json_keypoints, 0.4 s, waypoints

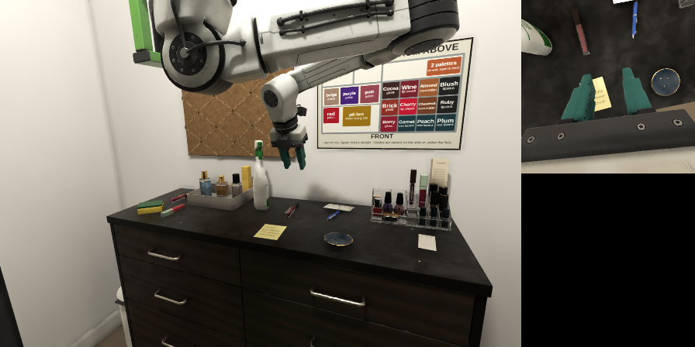R 666 -59 213, 42 -3 -91, -7 -100 0, 39. Base. Camera -86 -313 361, 88 43 -22, 43 -90 -5
{"arm": {"points": [615.4, -54.8, 321.2, 668.3, -29.4, 212.5, 664.2, -88.1, 212.7]}, "base": [0.0, 0.0, 0.000]}

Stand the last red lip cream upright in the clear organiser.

{"arm": {"points": [615.0, 107.4, 303.9, 637.8, 134.6, 185.6, 632.6, 76.0, 185.8]}, "base": [-0.1, -0.2, 0.000]}
